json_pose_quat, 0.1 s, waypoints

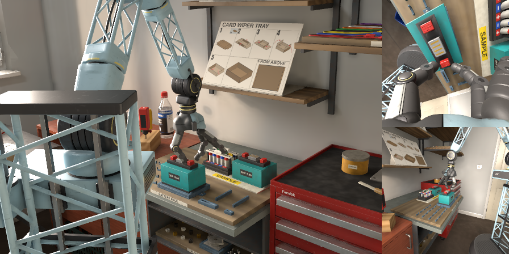R 589 -145 1021, 2 -1 -100, 50 -87 2, 28, tips 0 -28 176, 30 122 159, 0 24 178, -30 122 159. Base. Camera -934 -416 1633, 94 16 -31, 16 -99 -4
{"arm": {"position": [0.589, -0.145, 1.021], "rotation": [0.007, 0.966, 0.257, 0.010], "gripper": 0.028, "thumb": [0.000, -0.028, 0.176], "index": [0.030, 0.122, 0.159], "middle": [0.000, 0.024, 0.178], "ring": [-0.030, 0.122, 0.159]}, "base": [0.000, 0.000, 0.000]}

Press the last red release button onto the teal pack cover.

{"arm": {"position": [0.590, -0.145, 1.026], "rotation": [0.003, 0.927, 0.376, 0.005], "gripper": 0.020, "thumb": [0.000, -0.024, 0.176], "index": [0.030, 0.125, 0.157], "middle": [0.000, 0.020, 0.178], "ring": [-0.030, 0.124, 0.157]}}
